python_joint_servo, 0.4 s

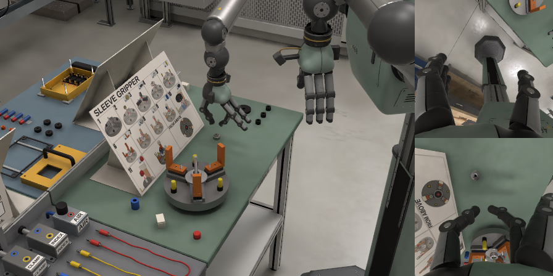R joints 92 53 -115 109 -67 -6 -7, 462 -294 109, 0 0 -100, -88 48 0, 14, tips 0 -17 145, 23 101 131, 0 15 146, -23 102 129. L joints 133 38 -87 140 -80 44 -73, 311 129 439, 0 0 -100, 0 -100 0, 126, tips 0 76 145, 23 -74 147, 0 -74 147, -23 -74 147. Torso joints 873. Base. Camera 697 1176 1119, -11 -80 -59, -99 14 -1
right.servo_j([1.608, 0.930, -2.014, 1.905, -1.173, -0.112, -0.122])
right.gripper.move(0.014)
right.move_thumb(0.000, -0.017, 0.145)
right.move_index(0.023, 0.101, 0.131)
right.move_middle(0.000, 0.015, 0.146)
right.move_ring(-0.023, 0.102, 0.129)
left.servo_j([2.329, 0.669, -1.521, 2.448, -1.403, 0.774, -1.277])
left.gripper.move(0.126)
left.move_thumb(0.000, 0.076, 0.145)
left.move_index(0.023, -0.074, 0.147)
left.move_middle(0.000, -0.074, 0.147)
left.move_ring(-0.023, -0.074, 0.147)
torso.move(0.873)
base.move(0.000, 0.000, 0.000)

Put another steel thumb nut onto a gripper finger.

right.servo_j([1.524, 1.063, -1.961, 1.956, -1.072, -0.209, 0.235])
right.gripper.move(0.037)
right.move_thumb(0.000, -0.028, 0.145)
right.move_index(0.023, 0.103, 0.128)
right.move_middle(0.000, 0.026, 0.146)
right.move_ring(-0.023, 0.103, 0.129)
